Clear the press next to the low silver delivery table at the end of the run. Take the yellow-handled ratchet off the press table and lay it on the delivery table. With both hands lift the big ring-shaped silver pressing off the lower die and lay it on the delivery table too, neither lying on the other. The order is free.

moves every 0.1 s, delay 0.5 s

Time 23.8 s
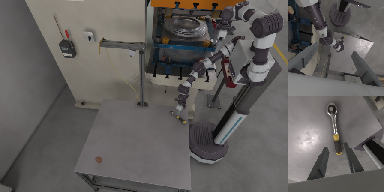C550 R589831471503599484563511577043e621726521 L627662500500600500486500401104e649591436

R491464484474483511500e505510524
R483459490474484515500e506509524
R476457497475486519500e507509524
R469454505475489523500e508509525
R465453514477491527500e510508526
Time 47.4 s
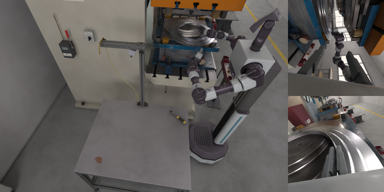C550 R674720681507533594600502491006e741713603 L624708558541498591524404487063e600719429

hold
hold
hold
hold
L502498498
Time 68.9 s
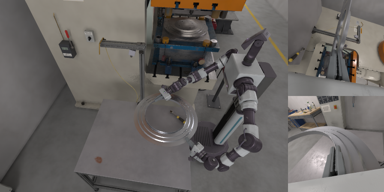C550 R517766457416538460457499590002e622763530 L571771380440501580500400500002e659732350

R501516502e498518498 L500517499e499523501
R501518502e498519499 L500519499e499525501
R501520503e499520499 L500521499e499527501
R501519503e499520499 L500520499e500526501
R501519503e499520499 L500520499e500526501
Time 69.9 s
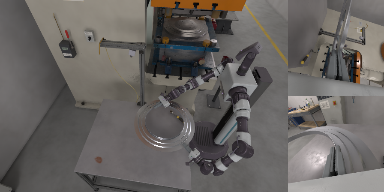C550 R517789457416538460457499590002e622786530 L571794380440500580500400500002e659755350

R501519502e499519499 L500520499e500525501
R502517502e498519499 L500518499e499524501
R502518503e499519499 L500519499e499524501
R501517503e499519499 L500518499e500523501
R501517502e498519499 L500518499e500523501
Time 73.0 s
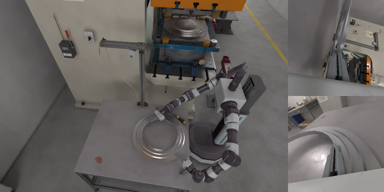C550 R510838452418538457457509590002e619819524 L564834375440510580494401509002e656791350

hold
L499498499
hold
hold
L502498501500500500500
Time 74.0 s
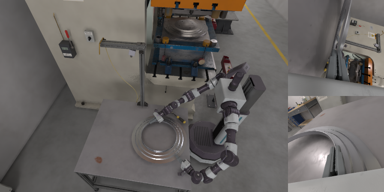C550 R508842451419539457457510590002e619818521 L562836374441512580493401510002e655793351

R500498502501500502500 L501498501500500500522
R501498501502500502500 L501498501
R502498501 L501498501500500501525
R503498500501500502500
R503499499501499502500 L501498502500500500521
R503499499501499502500
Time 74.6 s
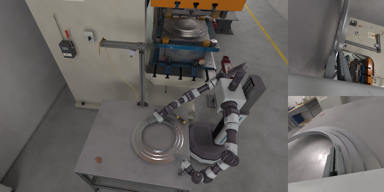C550 R508842451418539457457509590002e619818521 L563837374441512580493401509017e655793351

L501497502500500500522
R503499500501500501500
R502499500502500501500
R502499500 L501497499500499501500
R502499500501500501500 L502497496
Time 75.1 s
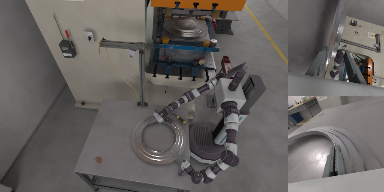C550 R508843452417538459457505590002e619818521 L563837374441512580493401509057e655793351

R502499501501500502500 L504497493500499501500
R502500502 L507498490
R502500503502499501500 L509498489
R501500503 L510498488
R501500503502500501500 L511497487
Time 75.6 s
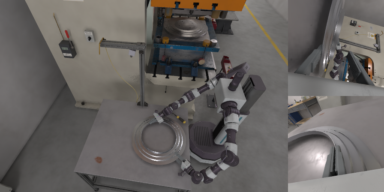C550 R508843451417538459457503590002e619818521 L563836373440511579494401509071e655794351

L512497486
R501501503 L512496485
R500500503501500501500 L513495483
R501497501500500501500e497495500 L511498488
R501498501e496494500 L508499493
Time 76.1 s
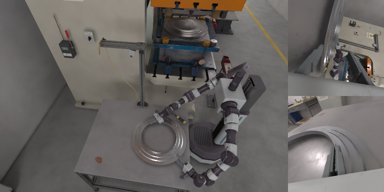C550 R509843451417537459457501590002e619819521 L566836367439511579494401509072e656798352

R501498501501500501500e497495499 L505498497500500500500
L503498500
hold
hold
hold
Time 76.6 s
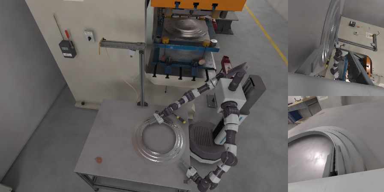C550 R509844451417538460456500590002e618818522 L571835359439511579494401509071e658802353

hold
L501498503
L501497504
L502498504
hold
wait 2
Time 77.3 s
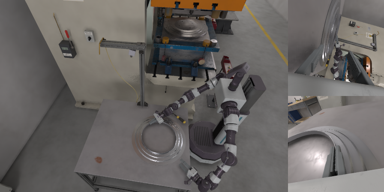C550 R509844451417538460456499590002e618817522 L572835359439511579494401509071e658802353

R501498501500501501525
hold
L501498501
R502500501500500500500
hold
hold
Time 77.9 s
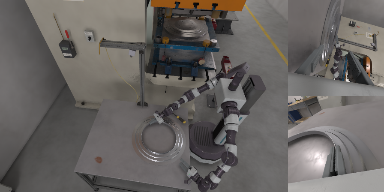C550 R508844451416538460456499590003e618817522 L572835360439511579494401509071e659802352

hold
hold
hold
hold
R502498502
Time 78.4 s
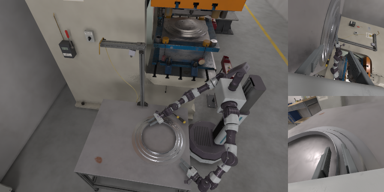C550 R509844451416537460457499590031e618818522 L572835360439511579494401509071e658802352

R502498503
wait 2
L502498501
R502496501 L502495501
R503492502 L502491500
R504487503 L503484499
R505481503500500500507 L504478498
R508472504 L504472498
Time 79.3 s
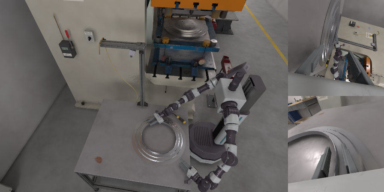C550 R509844452416537460457499590031e618818523 L572835360439511579494401509071e658802352

R511466505500500500518 L505469497
R513462507 L505470497
R515461508500500500513 L504475497
R515464508e499499507 L503482499
R513469507500500500508 L503489500
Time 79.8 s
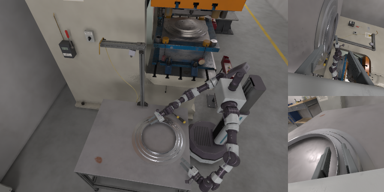C550 R511834453416537460457499590041e617818527 L573825358439511579494401509071e660795350

R510478505 L502494501
R506486503 L502497501
R503493502
hold
hold
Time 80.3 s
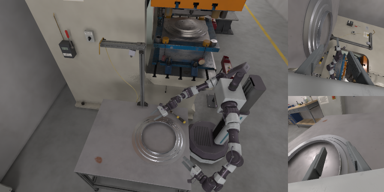C550 R518818456416537460457499590062e617818533 L574815357439511579494401510071e661789348

hold
hold
hold
L502499501
hold
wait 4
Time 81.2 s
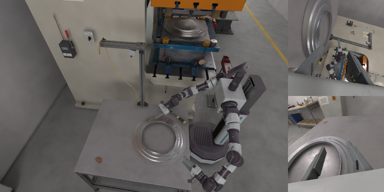C550 R519814457416538461457499590062e616817533 L574815357439511579494401509071e661789348

hold
hold
hold
hold
hold
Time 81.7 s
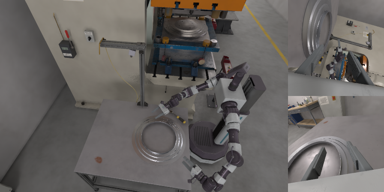C550 R519814457416538461457499590062e616817533 L574815357439511579494401509071e661789348

hold
hold
hold
hold
hold
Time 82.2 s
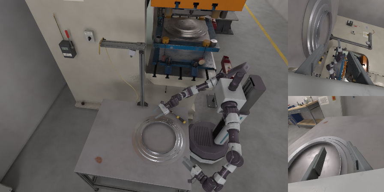C550 R519814457416538461457499590062e616817533 L574815357439511579494401509071e661789348

done
